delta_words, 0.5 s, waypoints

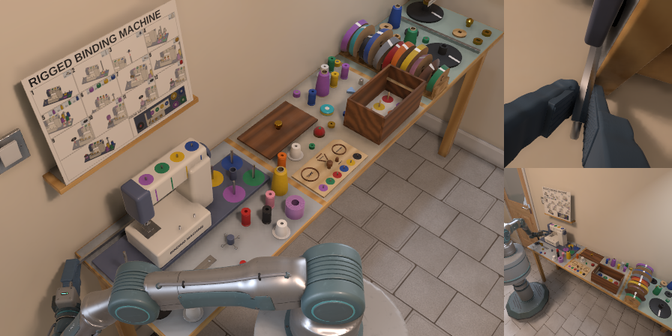R -497 1341 856, -12 -1 99, 1 100 1, 11. Base. Camera 1341, 0 74 68, 100 0 0

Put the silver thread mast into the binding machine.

R right 23 up 151 near 73 tipnear 20 ccw 12 tipleft 21 close 11 B500500500
